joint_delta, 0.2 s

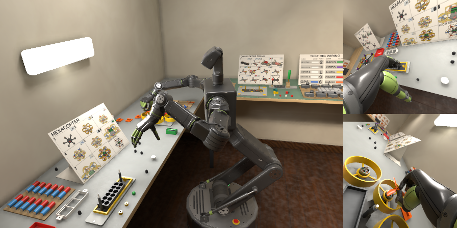R joints 68 68 -70 95 120 -42 -51, 530 -252 887, 26 28 -93, 48 79 37, 0, tips 17 37 106, 19 54 108, 7 44 67, -10 41 60, -22 40 54. L joints 97 86 -69 122 -105 92 -127, 402 398 1009, 0 -1 -100, -94 -35 1, 96, tips 15 12 123, 21 -106 124, 4 -106 125, -13 -107 122, -28 -104 102. Torso joints 317. Base. Camera 159 1434 1590, 10 -91 -39, -99 -7 -8

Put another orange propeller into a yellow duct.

R500499500500500500500500t500502499i500498498m500500500r500500500l500500500 B500500500
